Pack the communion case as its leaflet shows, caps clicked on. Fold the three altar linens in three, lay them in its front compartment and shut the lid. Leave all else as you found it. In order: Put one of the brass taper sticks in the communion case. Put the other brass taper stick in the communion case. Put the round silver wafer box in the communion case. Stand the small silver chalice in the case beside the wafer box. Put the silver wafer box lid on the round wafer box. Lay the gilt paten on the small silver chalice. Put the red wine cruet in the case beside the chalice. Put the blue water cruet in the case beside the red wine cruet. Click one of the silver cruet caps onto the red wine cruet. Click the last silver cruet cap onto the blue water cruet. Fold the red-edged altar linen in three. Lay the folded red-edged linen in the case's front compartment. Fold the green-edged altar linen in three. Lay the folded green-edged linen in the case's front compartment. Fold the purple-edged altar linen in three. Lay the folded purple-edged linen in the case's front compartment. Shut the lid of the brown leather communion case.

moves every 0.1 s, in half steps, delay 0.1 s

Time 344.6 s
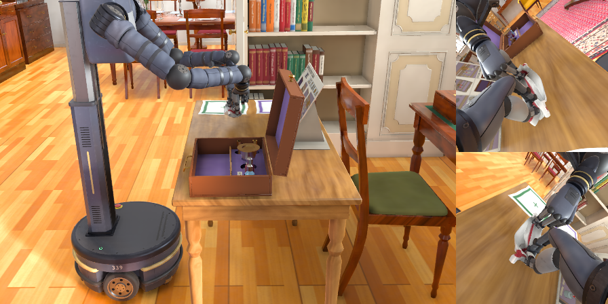C523 R508665754500600500493500600000t515536624i524551625m507552625r490543556l478542551e453608680 L502665782500600500492500600000t515466625i524450626m507451626r490457556l478459551e434622840

R492488482 L490488482
R490482474500498500500 L486482474500498500500
R486476464500496500500 L482476462500496500500
R481470456500494500500e491486452 L477470454500494500500
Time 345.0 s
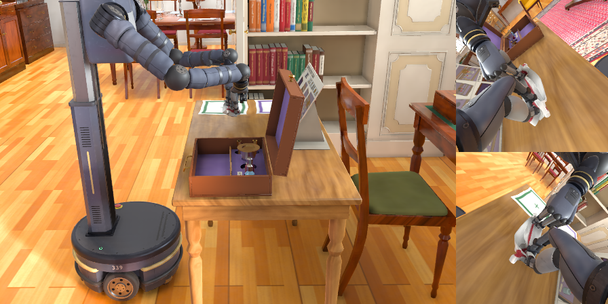C523 R506662748500600500491500600000t515536624i524551625m507552625r490543556l478542551e451607674 L499662777500600500491500600000t515466625i524450626m507451626r490457556l478459551e433623839

R477464450500494500500 L473464448500494500500
R475462446500494500500 L471462446500494500500
R477462444500494502500 L471462444500494500500
R477464444500494502500 L471464442500494500500
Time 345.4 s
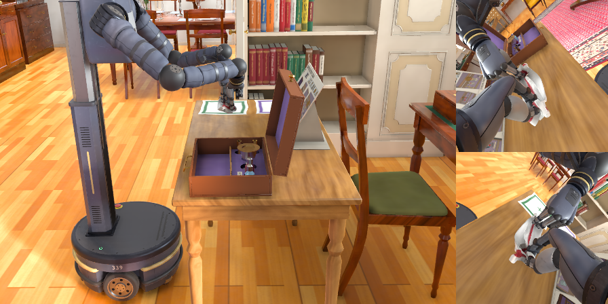C523 R501653737500600500487500599000t515537624i524551625m507552625r490543556l478542551e448604662 L493654765500600500486500599000t515466625i524450626m507451626r490457556l478459551e433625836

R481470444500492502500 L471470440500492500500
R483478440500490500500 L473476436500490500500
R487484436500488500500 L475484432500488500500
R489490434500486502500 L477488428500486500500e506504464
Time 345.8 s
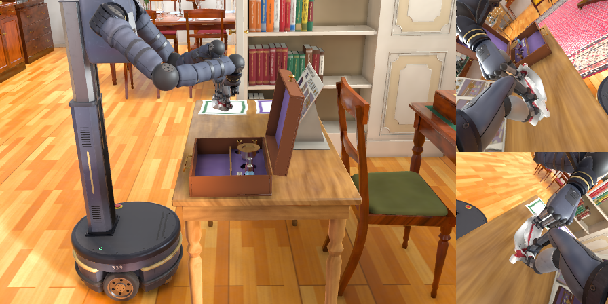C523 R497648724501600501479499598000t515537624i524551625m507552625r490543556l478542551e443601653 L487648751500600501479499598000t515466625i524450626m507451626r490457556l478459551e434626828

R491494434500484502500 L477492426500484500500e516494476
R491496434498484500500 L477496428498484500500e522488480
R491498434498484500500 L477498428498484500500e514496466
R491498432500482502500 L477496426500484498500
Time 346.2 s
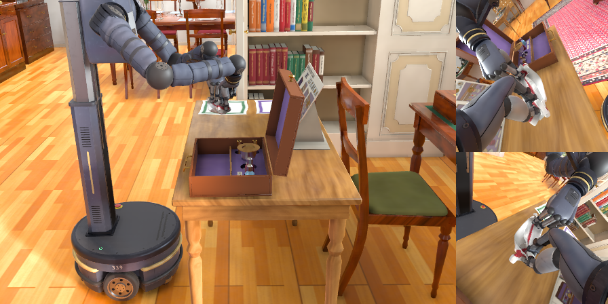C523 R495647709500600500468500595000t515537624i524551625m507552625r490543556l478542551e440598647 L482647735500600500467500594000t515466625i524450626m507451626r490457556l478459551e437625822

R491496432500482502500 L475496424500484500500
R491496434500484500500 L477496424500484500500
R493496438500486500500 L479496430500484500500
R493496446500486500500 L481496438500486500500e503496452
